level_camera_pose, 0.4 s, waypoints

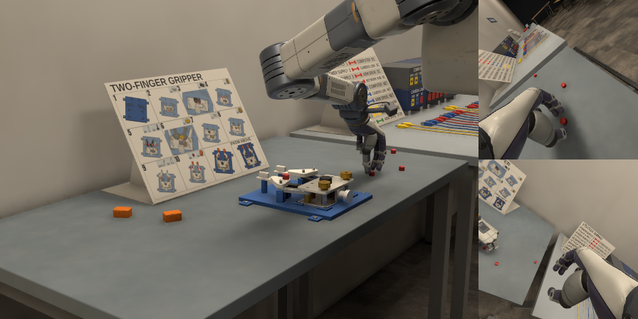R 586 103 1704, 0 100 0, -72 0 69, 33, tips 15 23 124, 24 71 125, 7 70 125, -10 40 66, -21 39 60. L 336 408 1568, 0 100 0, -62 0 -78, 26, tips 14 -26 124, 24 -67 126, 6 -68 126, -10 -41 66, -22 -39 59. Base. Camera 1233, 0 24 97, 100 2 0
R646526676500600500428500569033t500500500i500500500m500500500r500500500l500500500 L584602642500600500438500422026t500500500i500500500m500500500r500500500l500500500 B500500500

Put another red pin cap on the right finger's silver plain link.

Rl501500499 L584605642500600500438500422027
